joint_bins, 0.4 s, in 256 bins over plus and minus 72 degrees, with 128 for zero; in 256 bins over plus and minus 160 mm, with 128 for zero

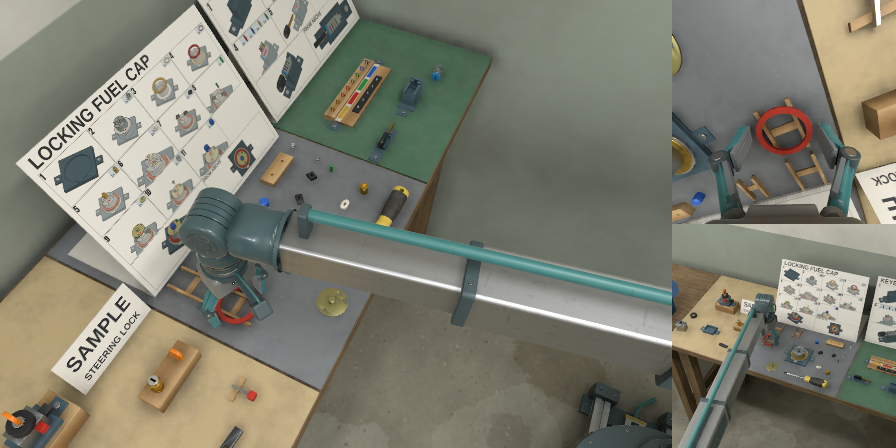R joints 17 89 223 205 0 -89 32, 899 -263 17, 0 0 -100, 76 65 0, 81. Torso joints 589. Base. Camera 748 157 828, -2 -58 -81, -100 2 1

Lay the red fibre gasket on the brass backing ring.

128 128 128 128 128 128 128 161 128 128 128 128
